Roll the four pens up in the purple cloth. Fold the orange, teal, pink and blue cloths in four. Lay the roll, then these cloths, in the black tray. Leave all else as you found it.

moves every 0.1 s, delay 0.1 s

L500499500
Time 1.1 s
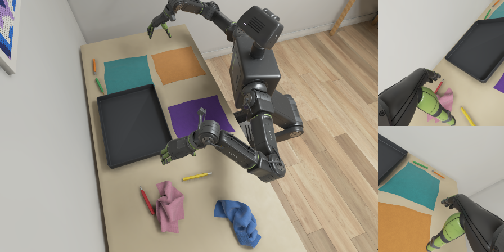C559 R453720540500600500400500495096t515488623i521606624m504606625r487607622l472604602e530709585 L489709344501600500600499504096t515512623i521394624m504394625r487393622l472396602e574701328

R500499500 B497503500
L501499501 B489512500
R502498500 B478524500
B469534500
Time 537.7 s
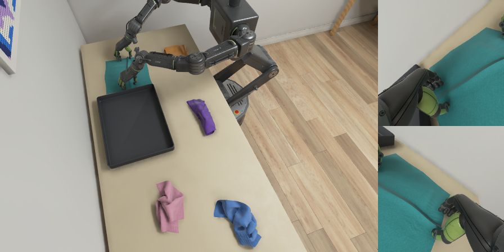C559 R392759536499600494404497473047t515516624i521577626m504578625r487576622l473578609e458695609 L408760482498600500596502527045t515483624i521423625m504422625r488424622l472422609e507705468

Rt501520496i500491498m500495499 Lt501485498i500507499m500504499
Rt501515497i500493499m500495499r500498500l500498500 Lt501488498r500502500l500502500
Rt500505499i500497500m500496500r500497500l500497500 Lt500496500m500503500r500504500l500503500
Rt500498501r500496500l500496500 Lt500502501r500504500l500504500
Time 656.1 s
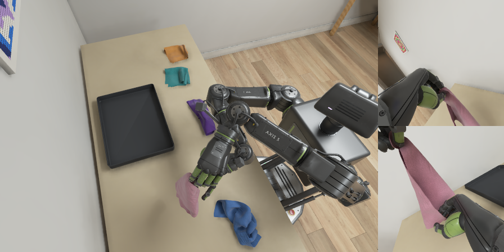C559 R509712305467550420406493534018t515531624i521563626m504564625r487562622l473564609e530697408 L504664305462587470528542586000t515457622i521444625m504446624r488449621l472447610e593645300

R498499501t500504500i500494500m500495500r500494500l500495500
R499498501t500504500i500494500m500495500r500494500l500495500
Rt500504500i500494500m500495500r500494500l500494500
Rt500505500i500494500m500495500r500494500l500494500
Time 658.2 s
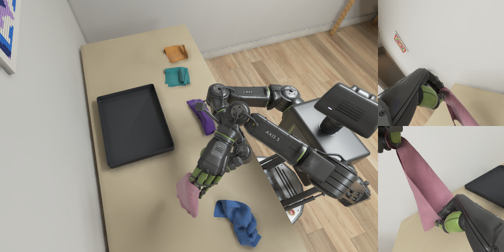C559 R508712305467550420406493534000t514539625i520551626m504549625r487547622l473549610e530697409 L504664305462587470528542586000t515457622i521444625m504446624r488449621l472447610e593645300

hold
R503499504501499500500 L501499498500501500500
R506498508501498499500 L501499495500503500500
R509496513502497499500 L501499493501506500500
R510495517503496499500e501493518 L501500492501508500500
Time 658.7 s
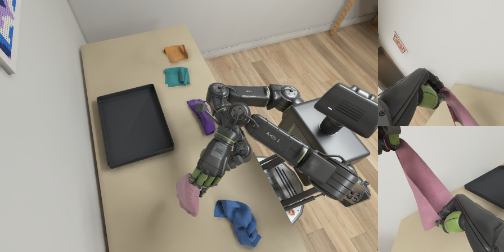C559 R509712307469551420406494533000t514539625i520551626m504549625r487547622l473549610e530697411 L504664304462587470530542586000t515457622i521444625m504446624r488449621l472447610e594645299

R511494519503496499500e501492523 L501500490501508499500
R510494519504495499500 L501500490502508499500
R508493519505494499500 L502501491502509500500
R506492519506494499500 L503502491502510500500
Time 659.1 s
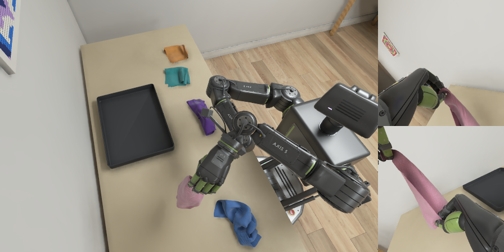C559 R513710315474555421404494527000t514539625i520551626m504549625r487547622l473549610e530694420 L503664301460589477540540582000t515457622i521444625m504446624r488449621l472447610e597645291

R503491519507493499500 L504502490502511499500
R499489518507492500500 L505503489502512498500
R497488517508491501500 L506504490502512498500
R496488516509491501500 L507504491502511498500
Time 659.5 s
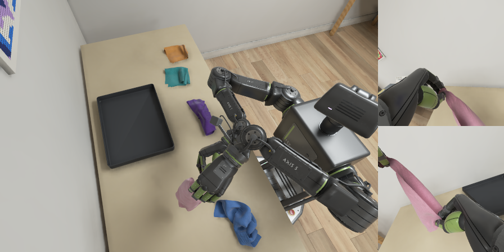C559 R514707323483563424402493516000t514539625i520551626m504549625r487547622l473549610e532691430 L504666297458590486554537576000t515457622i521444625m504446624r488449621l472447610e601646280

R496486514509492501500e508487517 L507504492501511497500e511504481
R496486513510492501500 L507504493501510497500
R497486513510492501500t503521492 L508505494502510497500
R497486512509492501500 L508506495502510497500
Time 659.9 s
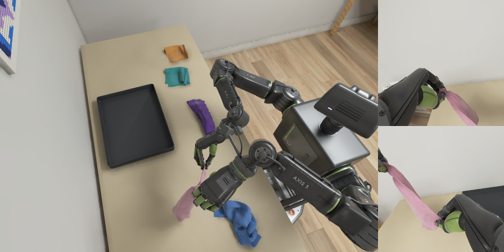C559 R512702330492573432400490502000t514539625i520551626m504549625r487547622l473549610e536686438 L507669294461592495567533566000t515457622i521444625m504445624r488449621l472447610e606648271

R496486510510492501500 L508505495501509497500
R496487510510493502500 L508505496500509497500
R497487509510493502500 L507506497500509497500
R497488508510493501500 L507506497500509497500
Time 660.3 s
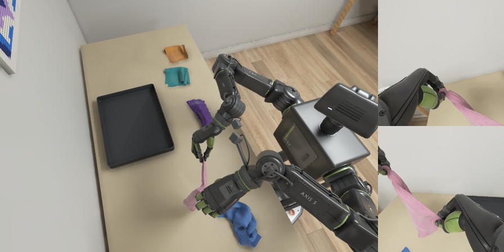C559 R511696336498583444401489488000t514539625i520551626m504549625r487547622l473549610e538682441 L510672292465594502579528555000t515457622i521444625m504445624r488449621l472447610e610652262

R497488507510493502500 L507506497500509497500
R496488506510493503500 L507506497500509496500
R496488505510493503500 L508506498499509496500
R495489505510493504500 L507506498499509497500
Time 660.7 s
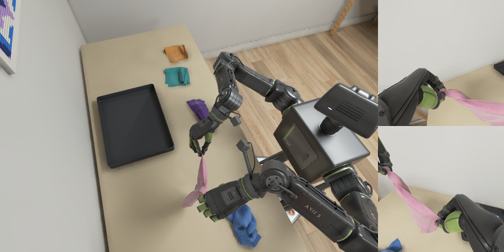C559 R509692339501590456403489477000t514539625i520551626m504549625r487547622l473549610e539679439 L513675291471595506586524545000t515457622i521444625m504445624r488449621l472447610e611655258

R494489504510493505500 L507507499499509497500e504504494
R493489503509493505500 L507507499498508496500e504503495
R493490502509493505500 L507506500497508496500
R493490502509493505500 L507507501497508496500
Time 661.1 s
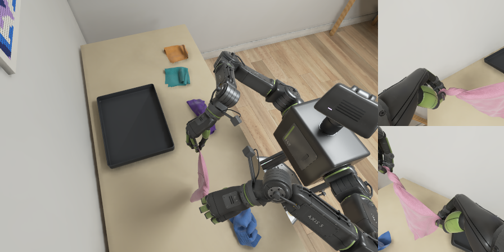C559 R506688341499595470407488465000t514539625i520551626m504549625r487547622l473549610e539675436 L516678290477597507592520533000t515457622i521444625m504445624r488449621l472447610e613657255

R492491501509494505500 L507507501497508497500
R492491500508494505500 L507507501498507497500
R495492499507495505500 L506505501498505497500
R497494500505496504500 L504503501498504498500
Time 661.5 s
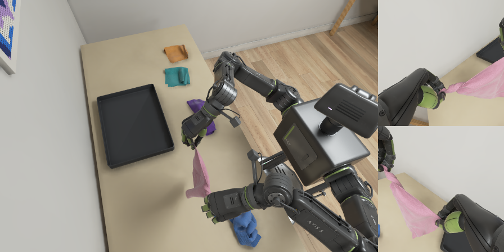C559 R502685342495598483412487454000t514539625i520551626m504549625r487547622l473549610e539672432 L518682291483598506597516521000t515457622i521444625m504445624r488449621l472447610e613659253

L503501501
hold
R500499501 L501499501
hold
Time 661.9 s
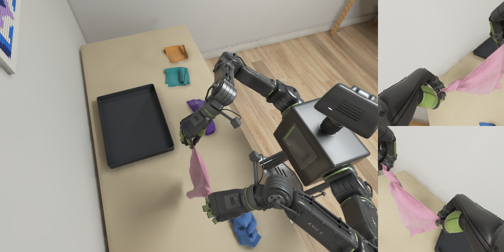C559 R501683342492599487414486451000t514539625i520551626m504549625r487547622l473549610e539671430 L520683291485599505597514517000t515457622i521444625m504445624r488449621l472447610e613660252

hold
hold
hold
hold
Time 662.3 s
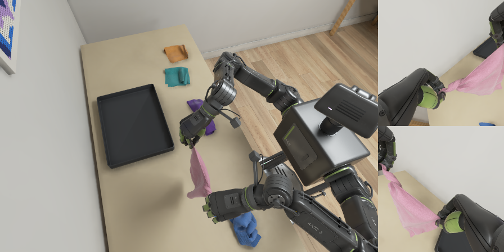C559 R501683342492599487414486451000t514539625i520551626m504549625r487547622l473549610e539671430 L519683291485599505597514517000t515457622i521444625m504445624r488449621l472447610e613660252

hold
hold
hold
L501499501
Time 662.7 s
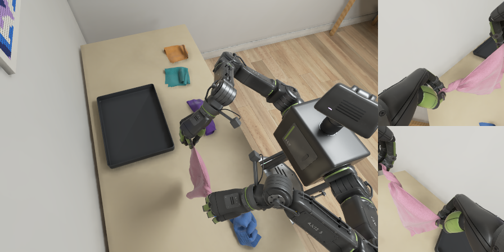C559 R501683342492599487414486451000t514539625i520551626m504549625r487547622l473549610e539671430 L519683291485599505597514517000t515457622i521444625m504445624r488449621l472447610e613660252

R501499501
hold
L501499501
hold
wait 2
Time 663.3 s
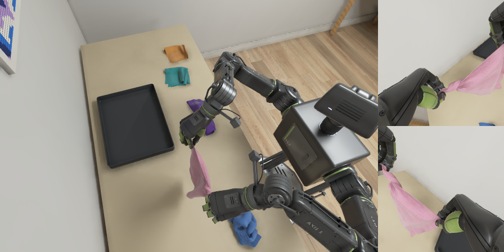C559 R501683342492599487414486451000t514539625i520551626m504549625r487547622l473549610e539671431 L519683291485599505597514517000t515457622i521444625m504445624r488449621l472447610e613660252

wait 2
R501496500501501502500 L500502501502500500500
R501493500502502503500e503491495 L500506501505500500500
R502489499504503504500e505487493 L500511501508499501500
R503487498505503505500 L500514502511498501500
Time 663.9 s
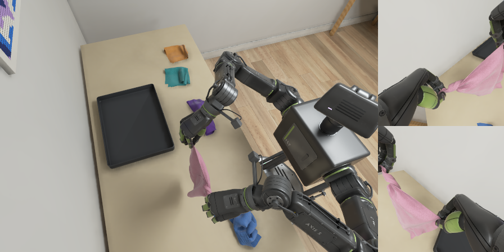C559 R501682342489599489413485452000t514539625i520551626m504549625r487547622l473549610e540668429 L519685292485598510597513518000t515457622i521444625m504445624r488449621l472447610e613662250

R503487497505504505500 L500515503512498501500
R502487497505504505500 L499515504512499502500
R502488497505504506500 L499515505512499502500
R503488497505504506500 L499515506511499502500
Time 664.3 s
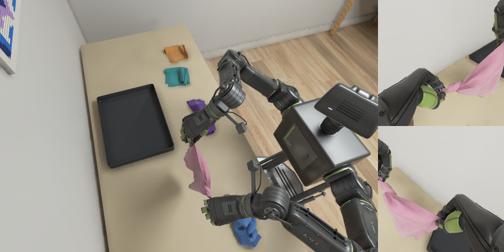C559 R501677341482598497412482456000t514539625i520551626m504549625r487547622l473549610e542664425 L518692293483595524597512522000t515457622i521444625m504445624r488449621l472447610e614667247

R503489497505504505500 L499515506511498502500e503511493
R503490497505504505500 L498515507512498502500e503511493
R503491496505505505500 L498516508512498502500e502512493
R503491495505505505500 L497516509511499502500
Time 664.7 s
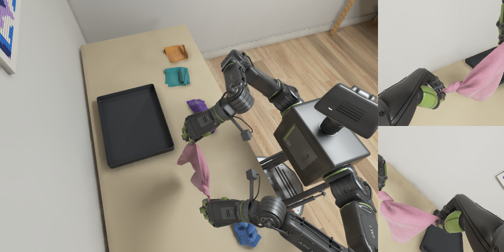C559 R502673340474596506411479459000t514539625i520551626m504549625r487547622l473549610e544659419 L517698296480589540596510526000t515457622i521444625m504445624r488449621l472447610e616672243

R503492495506504505500 L497516509511499503500
R503492494505504505500 L497515511512498503500
R504493494505504504500 L496515512511498503500
R504494494505504504500 L496514512511498503500
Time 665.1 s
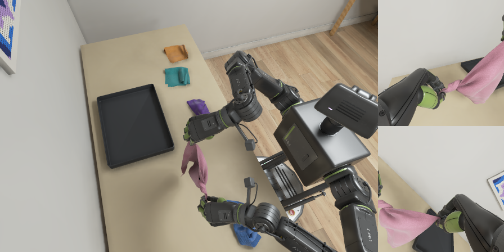C559 R503669337468593515410475464000t514539625i520551626m504549625r487547622l473549610e547655412 L516705301475580555595508530000t515457622i521444625m504445624r488449621l472447610e616678241

R503495495504504504500 L497512511509498502500
R503496497503503503500 L498508509506499502500
R502497499 L499503506503500501500
hold
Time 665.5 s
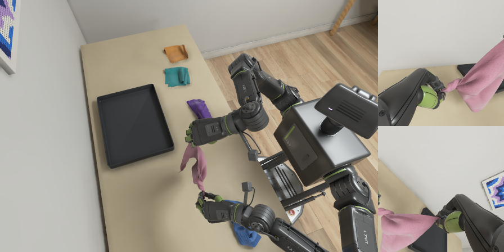C559 R504667335464590523409473467000t514539625i520551626m504549625r487547622l473549610e549653406 L514711305471571564594507534000t515457622i521444625m504445624r488449621l472447610e614682240

hold
L501499501
hold
Lt502492497i500508497r500499500l500499500
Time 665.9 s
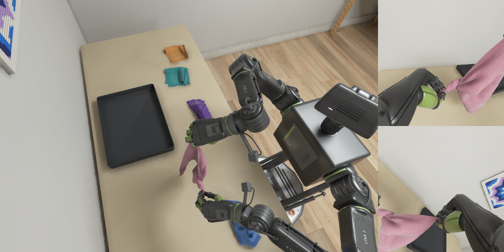C559 R504667335464590524409473467000t514539625i520551626m504549625r487547622l473549610e549653406 L514711306472571565594507534000t515457622i521444625m504445624r488449621l472447610e614682240

Lt501499500i500503499m500498501r500495500l500495500
Lt501508502i500497500m500495501r500492500l501494500
Lt500511502i500495500m500494501r500492500l500493500
Lt500511502i500494500r500493500l500494500
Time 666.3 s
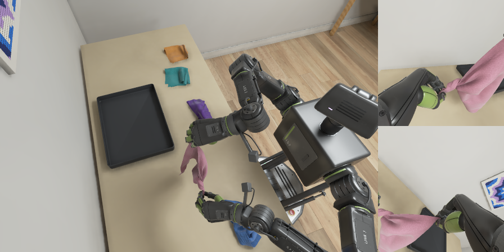C559 R504667335464590524410473467000t514539625i520551626m504549625r487547622l473549610e549653406 L514711306472571565594507534000t515458623i521444625m504443625r488445621l472443609e614682240

Lt500506501i500497500
Lt500502500
Ll500499500
L502499500t500507500i500493500m500492500r500493500l500492500
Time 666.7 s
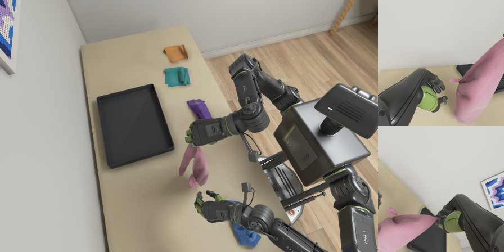C559 R504667335464590524409473467000t514539625i520551626m504549625r487547622l473549610e549653406 L514711306472571565594507534014t515468624i521439625m504439625r488438621l472437609e614682240

L503500497501500501500
L505501493502500501500t500507500i500492500m500492500r500493500l500492500
L507503491503500501500i500496500m500497500
L508504489504500502500t500502500m500498500r500498500
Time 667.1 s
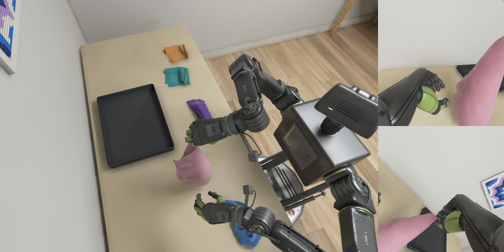C559 R504667335464590524409473467000t514539625i520551626m504549625r487547622l473549610e549653406 L515711304471569566594507534028t515475624i521432625m504431625r487431621l472429610e616684238

L509505489505500502500e515508493
L509506489505501502500m501500500
L509506489504501502500m500501500
L509508489504500502500t500497500r500502500l500502500
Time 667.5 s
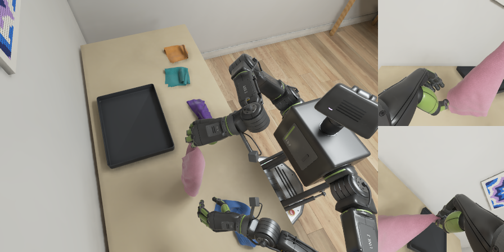C559 R504667335464590524409473467000t514539625i520551626m504549625r487547622l473549610e549653406 L518714299470564571594507534032t515476624i521430625m504430625r487429621l472427610e622688235

L509509489504500502500t501492499i500503500m500502500
L508508491504500501500t500498500i500501500m500501500r500502500l500503500
L506506493t500494499i500504500m500503500
L504503496501500501500t499500500i500501500m500501500r500501500
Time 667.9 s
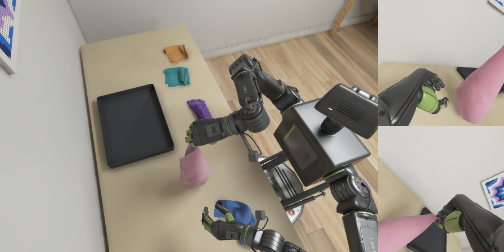C559 R504667335464590524410473467000t514539625i520551626m504549625r487547622l473549610e549653406 L522718294468558575594507534025t515472624i521432625m504431625r487431621l472430610e629693232

Lt500494499i500503500m500502500
Lt500504501i500499500m500499500
L500499502t500504501i500499500m500499500
Li500499500m500499500
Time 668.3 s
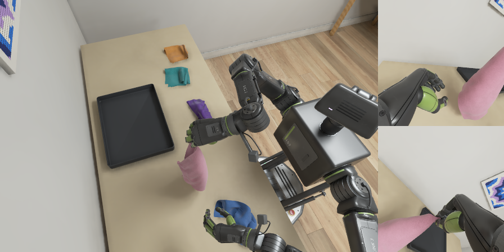C559 R504667335464590524409473467000t514539625i520551626m504549625r487547622l473549610e549653406 L523718293468557576594508534020t515469624i521434625m504433625r488432621l472430610e630694232

hold
Lm500501500
hold
hold
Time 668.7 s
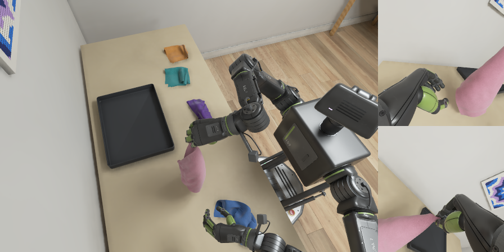C559 R504667335464590524409473467000t514539625i520551626m504549625r487547622l473549610e549653406 L523719293468557576594508534026t515474625i521433625m504432625r488432621l472430610e630694232

hold
hold
hold
hold
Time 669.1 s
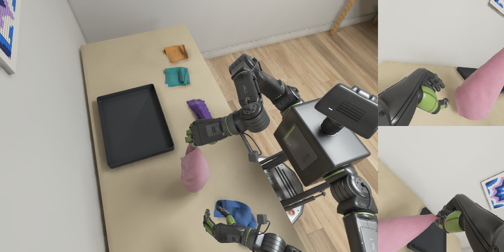C559 R504667335464590524409473467000t514539625i520551626m504549625r487547622l473549610e549653406 L522719293468557576594507534026t515474625i521433625m504433625r488432621l472430610e630694232

hold
hold
hold
L500499502
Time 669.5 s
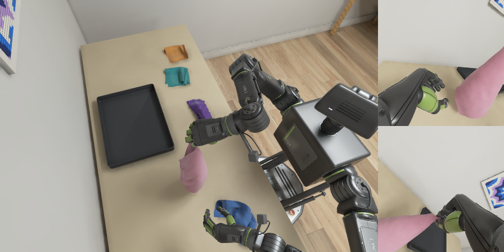C559 R504667335464590524409473467000t514539625i520551626m504549625r487547622l473549610e549653406 L522719293468557576594507534026t515474625i521433625m504433625r488432621l472430610e630694232

hold
L501499502
hold
hold
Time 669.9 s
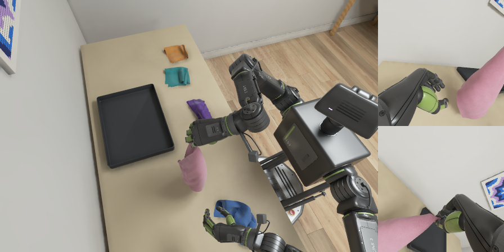C559 R504667335464590524409473467000t514539625i520551626m504549625r487547622l473549610e549653406 L522719293468557576594507534026t515474625i521433625m504433625r488432621l472430610e630694232

hold
hold
hold
hold
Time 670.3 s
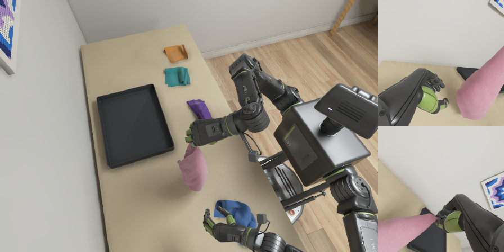C559 R504667335464590524409473467000t514539625i520551626m504549625r487547622l473549610e549653406 L523719293468557576594507534026t515474625i521433625m504433625r488432621l472430610e630694232

hold
hold
hold
hold
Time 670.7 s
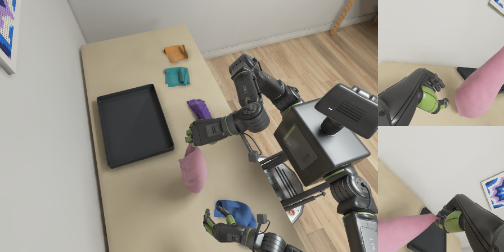C559 R504667335464590524409473467000t514539625i520551626m504549625r487547622l473549610e549653406 L523719293468557576594508534026t515474625i521433625m504433625r488432621l472430610e630694232

hold
hold
hold
hold
